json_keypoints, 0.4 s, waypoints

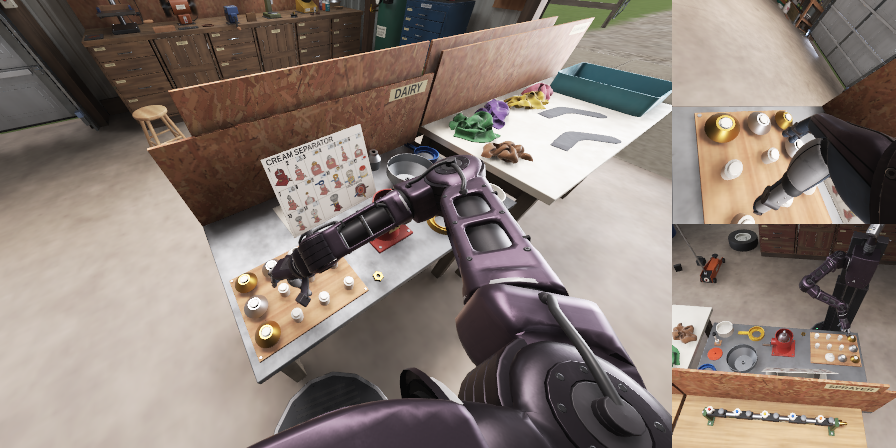R 386 7 146, -5 -7 -100, 60 79 -9, 81, tips 13 -8 104, 20 87 105, 5 86 105, -8 34 56, -18 33 49. Base. Head -18 50. Camera 124 -26 680, 61 -20 -77, -31 -95 0
{"arm": {"points": [392.9, 15.4, 265.7, 356.1, -32.7, 150.6, 416.8, 47.0, 141.8], "thumb": [13.0, -7.6, 104.1], "index": [20.0, 86.5, 105.2], "middle": [5.3, 86.4, 105.4], "ring": [-8.4, 33.8, 55.5], "little": [-17.6, 33.2, 49.4]}, "base": [0.0, 0.0, 0.000], "head": [-0.313, 0.874]}

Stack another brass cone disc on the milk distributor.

{"arm": {"points": [343.3, 109.3, 193.0, 312.1, 57.5, 77.8, 363.1, 143.7, 69.1], "thumb": [13.1, -7.7, 104.5], "index": [19.9, 86.5, 105.4], "middle": [5.3, 86.6, 105.4], "little": [-17.5, 33.3, 49.0]}}
